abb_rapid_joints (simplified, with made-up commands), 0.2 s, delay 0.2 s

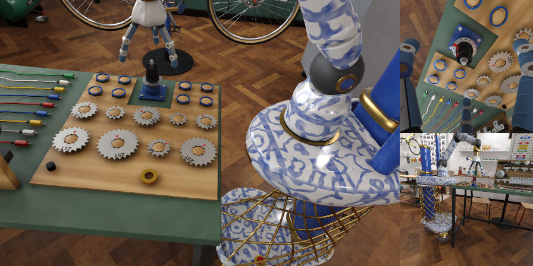R joints 1 29 -37 94 20 64 -123, 476 -227 1007, 0 1 -100, 19 98 1, 142, tips 0 -82 147, 71 41 147, -71 41 147. Torso joints 531. Base. Camera 460 484 1401, -15 -69 -71, -99 13 8
MoveAbsJ [1.5,28.9,-37.2,94.2,19.6,63.6,-123.4], v10, fine, tool0;
g_MoveTo 142.1;
Set_thumb [0.0,-81.8,146.7];
Set_index [70.8,40.8,146.7];
Set_middle [-70.8,40.9,146.7];
Set_torso [531.0];
Set_base [0.0,0.0,0.0];

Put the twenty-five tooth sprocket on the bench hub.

MoveAbsJ [-1.9,27.9,-35.9,95.2,18.1,62.6,-122.1], v150, fine, tool0;
g_MoveTo 130.1;
Set_thumb [0.0,-71.5,146.7];
Set_index [62.0,35.7,146.7];
Set_middle [-62.0,35.7,146.7];
